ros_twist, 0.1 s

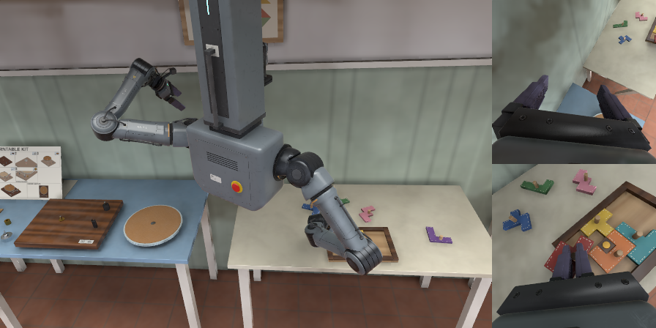R 341 -236 87, 70 -1 -71, -2 -100 0, 12. L 241 521 600, 61 -19 -77, -60 -75 -29, 94. Base. Camera -918 -750 1333, 66 51 -55, 58 -81 -6

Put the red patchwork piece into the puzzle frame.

right_twist: {linear: {x: 0.066, y: -0.067, z: 0.004}, angular: {x: 0.03, y: 0.01, z: -0.60}}
right_gripper: {position: 0.000}
left_twist: {linear: {x: 0.000, y: 0.000, z: 0.000}, angular: {x: 0.00, y: 0.00, z: 0.00}}
left_gripper: {position: 0.094}
cmd_vel: {linear: {x: 0.000, y: 0.000}, angular: {z: 0.00}}
